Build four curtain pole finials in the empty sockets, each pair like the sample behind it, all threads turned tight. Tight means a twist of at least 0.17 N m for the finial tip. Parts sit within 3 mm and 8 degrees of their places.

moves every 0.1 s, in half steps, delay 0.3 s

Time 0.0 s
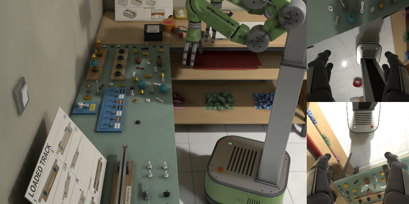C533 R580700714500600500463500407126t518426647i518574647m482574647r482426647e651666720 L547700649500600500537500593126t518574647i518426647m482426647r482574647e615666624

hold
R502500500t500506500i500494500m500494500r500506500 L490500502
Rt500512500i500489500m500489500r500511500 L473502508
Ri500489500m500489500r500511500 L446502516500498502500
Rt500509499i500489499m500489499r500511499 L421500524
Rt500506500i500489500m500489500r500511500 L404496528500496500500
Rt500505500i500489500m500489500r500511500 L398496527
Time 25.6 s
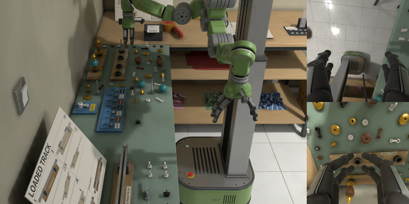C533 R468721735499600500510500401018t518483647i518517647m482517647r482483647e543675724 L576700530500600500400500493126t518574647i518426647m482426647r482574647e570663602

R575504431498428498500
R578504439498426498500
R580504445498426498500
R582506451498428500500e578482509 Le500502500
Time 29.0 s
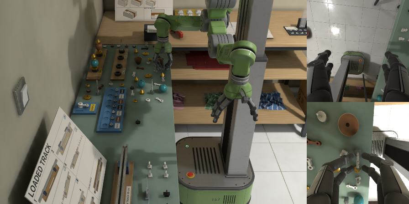C533 R513744703500600500600500500018t518483647i518517647m482517647r482483647e586682726 L576700530500600500400500493126t518574647i518426647m482426647r482574647e570664602

Rt500503500i500497500m500496500r500503500
Rt500505500i500495500m500494500r500505500
Rt500505500i500495500r500505500
Rt500505500i500495500m500494500r500505500
Rt500505500i500495500m500494500r500505500
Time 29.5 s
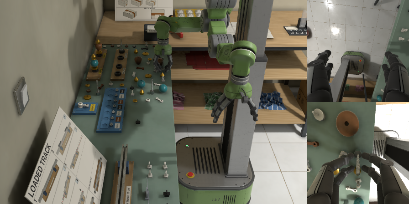C533 R513745703500600500600500500015t518485647i518516647m482515647r482484647e586682726 L576700530500600500400500493126t518574647i518426647m482426647r482574647e570664602

Rt500505500i500495500m500494500r500505500
Rt500500499i500499500m500495500r500505500
Rt500500499i500499499r500505500
Rt500505498i500492497m500495497r500505498
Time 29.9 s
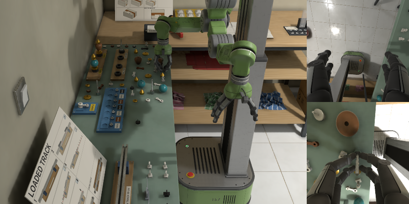C533 R513745703500600500600500500006t518490647i518512647m482508647r482490647e586682726 L576700530500600500400500493126t518574647i518426647m482426647r482574647e570664602

Rt500509497i500487495m500490494r500509495
Rt500512496i500484493m500486493r500513493
hold
Rr500512494
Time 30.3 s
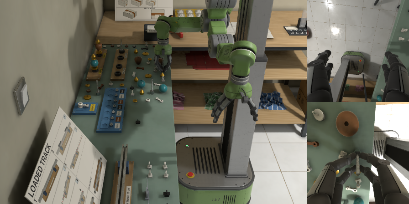C533 R513745703500600500600500500006t518490647i518511647m482506647r482493647e586682726 L576700530500600500400500493126t518574647i518426647m482426647r482574647e570664602

Rt500511495
Rm500488494
R500498502
R496482502
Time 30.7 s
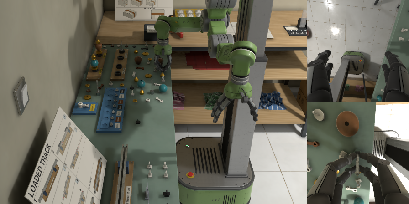C533 R513745703500600500600500500005t518490647i518512648m482505646r482493646e586682726 L576700530500600500400500493126t518574647i518426647m482426647r482574647e570664602

R486462502
R460450500
R432448499
R406454501
R392468501
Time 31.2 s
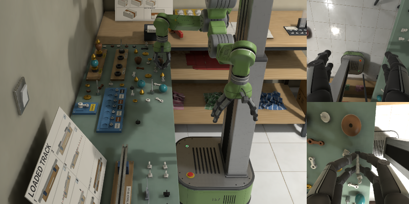C533 R509738704500600500600500500005t518490647i518512648m482505646r482493646e583680724 L576700530500600500400500493126t518574647i518426647m482426647r482574647e570664602

R386482501
R386492501
R386498501
R386500501
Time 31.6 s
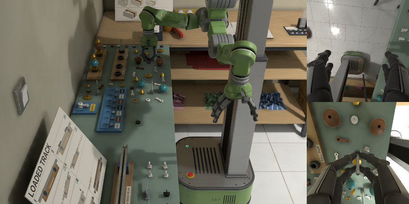C533 R488731703501600500600499500005t518490647i518512648m482505646r482493646e562679719 L576700530500600500400500493126t518574647i518426647m482426647r482574647e570664602

R390502501
R398502501
R420502501
R446502502
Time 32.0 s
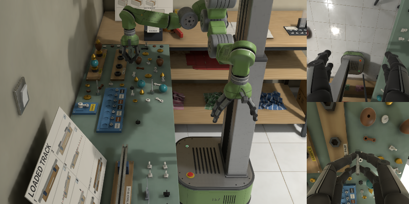C533 R464732704501600500600499500005t518490647i518512648m482505646r482493646e539677716 L576700530500600500400500493126t518574647i518426647m482426647r482574647e570664602

R476502502
R494500502
hold
hold
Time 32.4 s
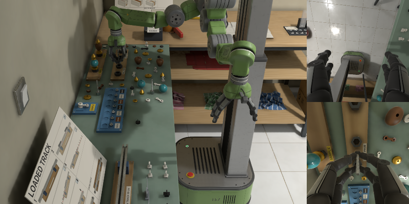C533 R451732704501600500600499500005t518490647i518512648m482505646r482493646e527674714 L576701530500600500400500493126t518574647i518426647m482426647r482574647e570664602

hold
hold
R502506514
R504512528
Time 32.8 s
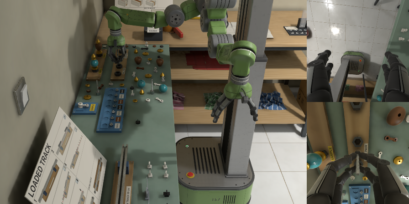C533 R451732704500600500600500500005t518490647i518512648m482505646r482493646e527674714 L576700530500600500400500493126t518574647i518426647m482426647r482574647e570664602

R504518534
R504520530
R504522520
R502520508
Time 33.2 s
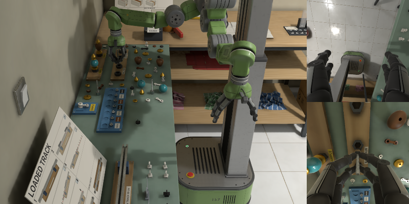C533 R451734708500600500600500500005t518490647i518512648m482505646r482493646e528675716 L576701530500600500400500493126t518574647i518426647m482426647r482574647e570664602

R500516502
R502514500
Re498512498
R502506500
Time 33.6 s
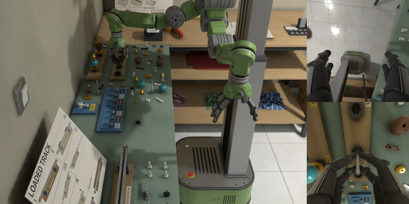C533 R451739710500600500600500500005t518491647i518512648m482505646r482493646e528677717 L576700530500600500400500493126t518574647i518426647m482426647r482574647e570664602

hold
hold
Rt500509496i500484493m500489494r500510495
Rt500504498i500489496m500496498r500504498
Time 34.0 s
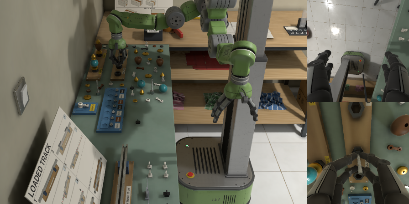C533 R451739710500600500600500499005t519491647i518513648m482504646r482493646e528677717 L576701530500600500400500493126t518574647i518426647m482426647r482574647e570664602

Rt500499499i500496498m500504500r500498500
Rt500498500i500498499m500506501r500496501
Rt500497500
Ri500498499
R502506500m500502500
R502512500i500497499r500499500
R502518500t500498501
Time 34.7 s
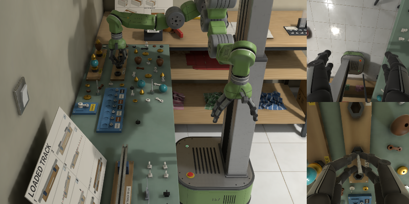C533 R452740710500600500600500499007t519490646i518513647m482510647r482490647e528677717 L576700530500600500400500493126t518574647i518426647m482426647r482574647e570664602

R502520502
R500522502
R502522502t500498502
R502524502i500496500
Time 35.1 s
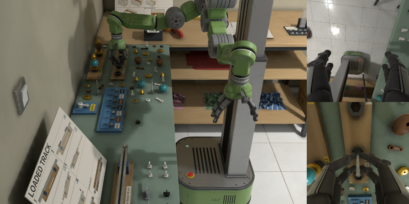C533 R452741710500600500600500499007t519489646i518512646m482511647r482489647e528678717 L576701530500600500400500493126t518574647i518426647m482426647r482574647e570664602

R502528502i500496500
R502536502
R504542502t500496502i500495500
R504544502i500494500
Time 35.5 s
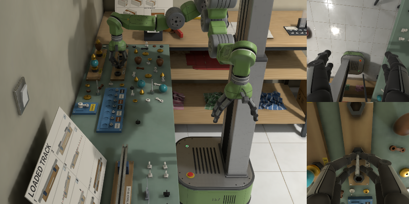C533 R451742710499600501600501499007t518490646i518513646m482511647r482489647e528678717 L577701530500600500400500493126t518574647i518426647m482426647r482574647e570664602

Ri500493500
R504528502t500491502i500497501m500504500r500496500
R504502502t500490502
R502490502t500489502i500499501
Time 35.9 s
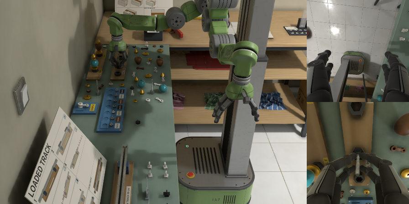C533 R451742710498600502600502499007t518491646i518514646m482511647r482489647e527678716 L577701529499600500400499493126t518574647i518426647m482426647r482574647e570664602

R500488502i500501501
Rt500501500i500501500
R504494500t500505499
Ri500502500
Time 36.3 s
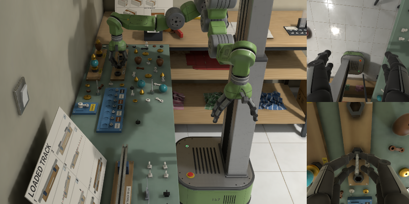C533 R451742710500600501600500499016t518481648i518513647m482515647r482485647e528678717 L576701530500600500400500493126t518574647i518426647m482426647r482574647e570664602

R502490502t500501499i500504500m500502500r500498500
R500474502
R500448502
R502424500
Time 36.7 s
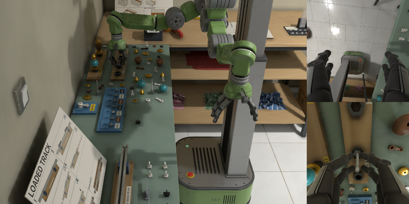C533 R452741710500600500600500500013t518484647i518513647m482515647r482485647e528678717 L576700530500600500400500493126t518574647i518426647m482426647r482574647e570664602

R512420490
R522434474500504500500
R536460452500506498500
R551482430500508498500
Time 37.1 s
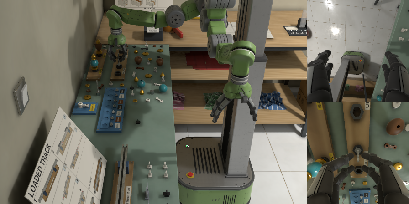C533 R452729710500600500600500499017t518483647i518516647m482517647r482483647e529674717 L576700530500600500400500493126t518574647i518426647m482426647r482574647e570664602

R561498416500510498500
R565504412500512500500
R567504413498512500500
R567504411498512498500
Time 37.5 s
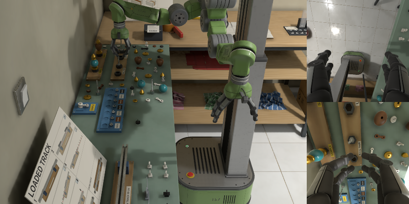C533 R460721698500600500600500495018t518483647i518517647m482517647r482483647e535674713 L576700530500600500400500493126t518574647i518426647m482426647r482574647e570664602

R567504411498512498500
R567506413500512498500
R567506413498510498500
R567504411498510500500
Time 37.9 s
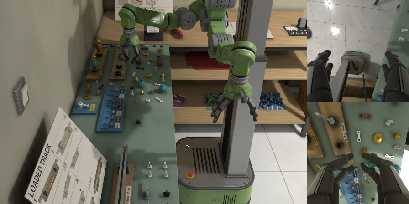C533 R473722679500600500599500486018t518483647i518517647m482517647r482483647e543677708 L576700530500600500400500493126t518574647i518426647m482426647r482574647e570664602

R565502412498512500500
R563504416498512500500
R553504430498510498500
R538502448
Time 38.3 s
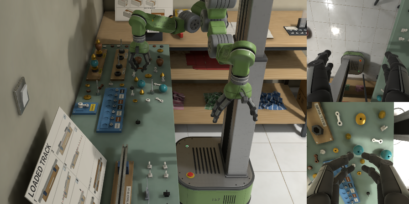C533 R487723660500600501598500478018t518483647i518517647m482517647r482483647e548679704 L576700530500600500400500493126t518574647i518426647m482426647r482574647e570664602

R524500470498504500500
R510498488498502500500
hold
hold
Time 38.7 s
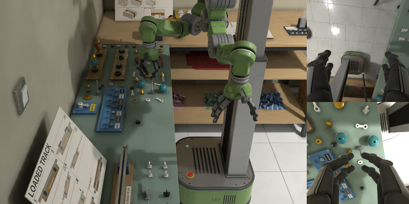C533 R497724647500600500596500472018t518483647i518517647m482517647r482483647e549680700 L576701530500600500400500493126t518574647i518426647m482426647r482574647e570664602

hold
R502516502
R502534504
R502554504
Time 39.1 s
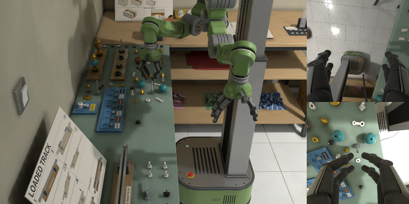C533 R497724646500600500596500472018t518483647i518517647m482517647r482483647e549680700 L576700530500600500400500493126t518574647i518426647m482426647r482574647e570664602

R500566504
R500568504
R502558504
R502544502
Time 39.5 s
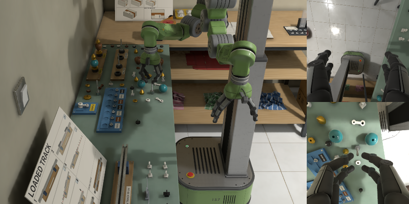C533 R497732646501600500596499472018t518483647i518517647m482517647r482483647e550685701 L576700530500600500400500493126t518574647i518426647m482426647r482574647e570664602

R502528502
R502514502
hold
hold
